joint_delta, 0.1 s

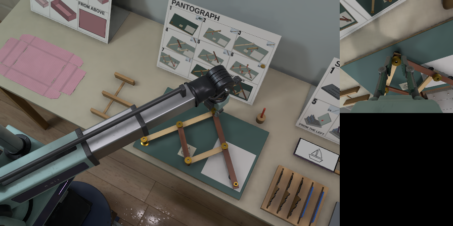R joints -57 90 149 149 0 -90 167, 460 637 68, 0 0 -100, 94 -34 0, 23. Torso joints 605. Base. Camera 617 131 1239, -23 33 -92, 87 48 -5

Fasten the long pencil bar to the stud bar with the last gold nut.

R500500500500500500438477 B500500500
